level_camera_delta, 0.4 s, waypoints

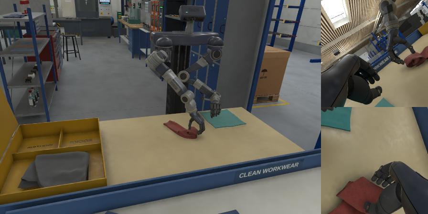R 256 765 1351, -21 98 7, 94 22 -28, 49, tips 15 15 124, 21 79 126, 4 79 126, -13 80 122, -28 82 109. L 401 737 1514, -15 67 -73, 14 74 65, 12, tips 15 -33 124, 21 -60 125, 4 -60 125, -13 -61 122, -28 -63 109. Base. Camera 809, 2 41 91, 100 -4 0

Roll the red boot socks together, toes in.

R502519499503500513487t501511499i499494500m500496499r500493500l500493500 L500500500500500500499t500500500i500500500m500500499r500501500l501500499 B500500500
